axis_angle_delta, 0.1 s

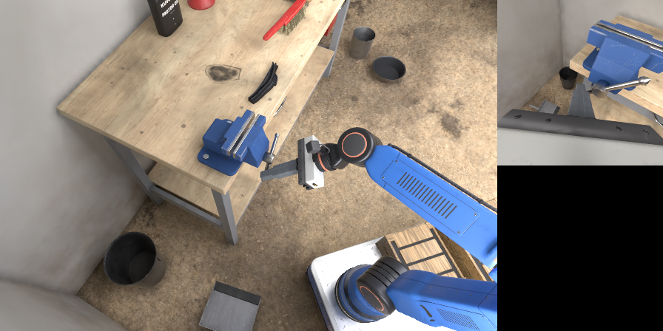R 579 -423 18, 74 -28 -61, -34 -94 1, 0. Camera 722 -46 825, -12 -46 -88, -96 29 -3

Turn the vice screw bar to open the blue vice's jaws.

position: -3.4 -3.5 -1.9; rotation: 0.92 0.38 0.13 0.5; gripper: 0.0
